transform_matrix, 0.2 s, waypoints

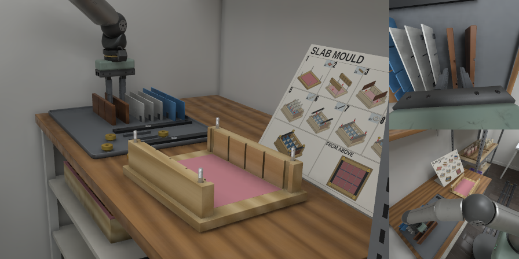R 617 315 63, 0 0 -100, -100 0 0, 28. Base. Camera 125 -1073 400, 47 84 -29, 88 -48 2
matrix: 0.003 -1.000 0.002 0.617 -1.000 -0.003 0.003 0.315 -0.003 -0.002 -1.000 0.063; gripper: 0.028
base: 0.000 0.000 0.000

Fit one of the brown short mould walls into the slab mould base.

matrix: 0.003 -1.000 0.002 0.617 -1.000 -0.003 0.003 0.315 -0.003 -0.002 -1.000 0.056
